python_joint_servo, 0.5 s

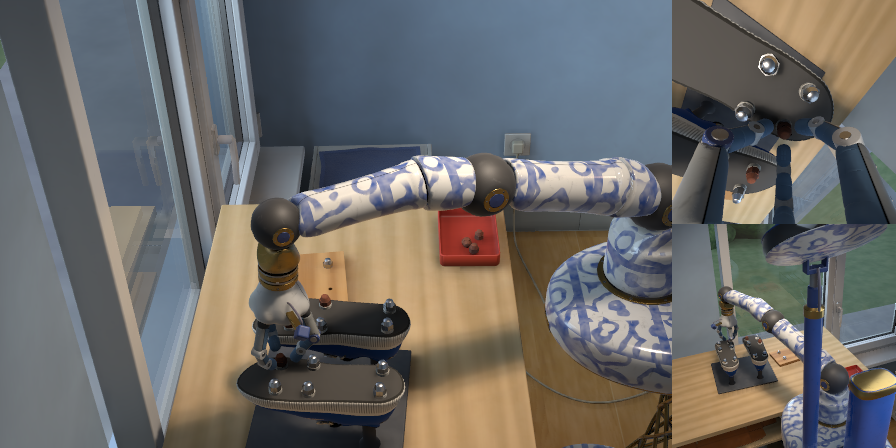R joints -21 64 0 28 0 83 24, 676 243 182, 7 3 -100, 100 -4 6, 29, tips 0 -22 146, 20 11 146, -20 11 147. Torso joints 588. Base. Camera 473 1354 1278, 7 -80 -60, -100 -5 -6
arm.servo_j([-0.373, 1.125, 0.007, 0.491, -0.004, 1.455, 0.417])
arm.gripper.move(0.029)
arm.move_thumb(0.000, -0.022, 0.146)
arm.move_index(0.020, 0.011, 0.146)
arm.move_middle(-0.020, 0.011, 0.147)
torso.move(0.588)
base.move(0.000, 0.000, 0.000)

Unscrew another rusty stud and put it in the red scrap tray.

arm.servo_j([-0.409, 1.127, -0.136, 0.493, 0.127, 1.456, 1.582])
arm.move_middle(-0.019, 0.011, 0.147)
